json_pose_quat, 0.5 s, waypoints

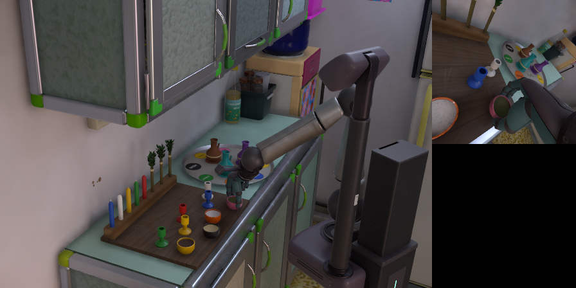R 373 199 41, 0 0 -100, 94 -35 0, 47, tips 15 13 125, 24 75 125, 6 75 125, -10 40 59, -21 40 53. Base. Camera -867 1236 976, 72 -55 -41, -60 -80 3
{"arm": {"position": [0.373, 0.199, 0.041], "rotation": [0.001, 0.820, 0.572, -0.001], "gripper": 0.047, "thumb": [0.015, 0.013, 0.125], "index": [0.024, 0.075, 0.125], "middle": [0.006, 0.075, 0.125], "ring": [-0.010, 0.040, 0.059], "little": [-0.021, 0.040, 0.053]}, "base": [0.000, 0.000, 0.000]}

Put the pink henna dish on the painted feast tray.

{"arm": {"position": [0.404, 0.175, 0.088], "rotation": [0.001, 0.818, 0.576, -0.001], "gripper": 0.033, "thumb": [0.016, 0.027, 0.123], "index": [0.023, 0.068, 0.124], "middle": [0.006, 0.069, 0.124], "ring": [-0.011, 0.042, 0.057], "little": [-0.021, 0.041, 0.052]}}
